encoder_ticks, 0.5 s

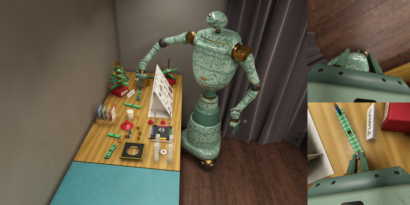R joints 36 72 -75 63 -59 37 -81, 396 -559 835, 39 23 -89, 50 -87 0, 10. L joints -21 28 -39 65 9 -46 -28, 24 339 578, -5 19 -98, 100 2 -4, 54. Torso joints 435. Base. Camera 1627 948 1954, -57 -60 -56, -73 68 0
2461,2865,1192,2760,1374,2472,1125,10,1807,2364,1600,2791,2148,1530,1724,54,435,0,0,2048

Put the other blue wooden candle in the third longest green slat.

2481,2827,1183,2725,1345,2477,1143,0,1807,2364,1600,2791,2148,1530,1724,54,435,0,0,2048
